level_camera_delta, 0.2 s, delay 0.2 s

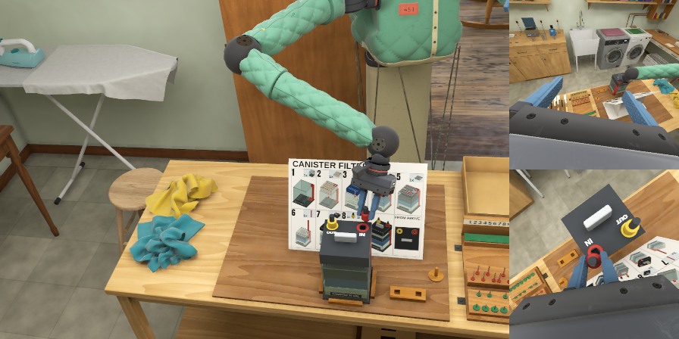R 157 1137 1099, -28 87 -40, -82 0 57, 24. L 611 689 1330, -48 43 -76, -80 14 59, 110. Base. Camera 1394, -9 64 76, 99 14 0

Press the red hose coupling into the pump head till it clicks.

R495502495500500500476
